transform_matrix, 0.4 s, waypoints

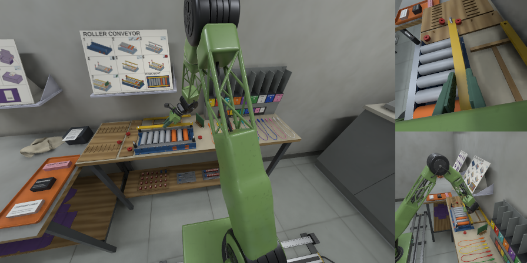R 734 305 70, 0 73 -68, 100 0 0, 21. Base. Camera 23 182 627, 74 -11 -66, -15 -99 0
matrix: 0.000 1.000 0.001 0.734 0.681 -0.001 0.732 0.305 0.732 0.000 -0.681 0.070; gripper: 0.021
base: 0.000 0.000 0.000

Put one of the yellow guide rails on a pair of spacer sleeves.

matrix: 0.007 1.000 -0.005 0.734 0.684 -0.001 0.729 0.305 0.729 -0.009 -0.684 0.068; gripper: 0.031
